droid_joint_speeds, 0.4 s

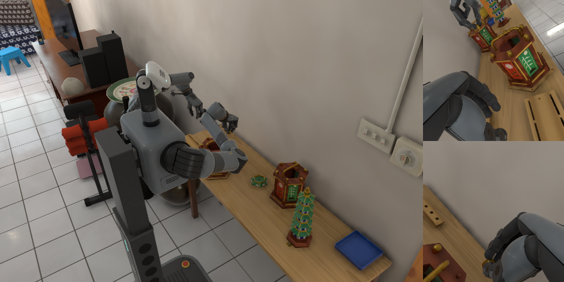R joints 60 1 -67 78 19 -79 70, 554 218 279, 5 2 -100, 97 25 5, 5, tips 17 35 123, 24 56 124, 6 57 124, -14 43 56. L joints 48 79 -64 54 138 -75 -97, 517 540 225, 0 0 -100, -34 94 0, 27, tips 17 -25 123, 25 -68 125, 6 -68 125, -13 -40 67. Torso joints 779. Base. Camera -307 -1063 1345, 40 70 -59, 85 -53 -4

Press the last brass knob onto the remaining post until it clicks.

[-0.01, -0.10, -0.24, -0.26, -0.01, 0.23, 0.16, 1.00, 0.003, 0.011, -0.006, -0.003, -0.007, -0.004, 0.000, -0.007, -0.005, 0.000, 0.000, 0.000, 0.00, 0.01, 0.00, 0.01, 0.00, 0.00, 0.00, 0.72, 0.000, 0.000, 0.000, 0.000, 0.000, 0.000, 0.000, 0.000, 0.000, 0.000, 0.000, 0.000, -0.001, 0.000, 0.000, 0.000]
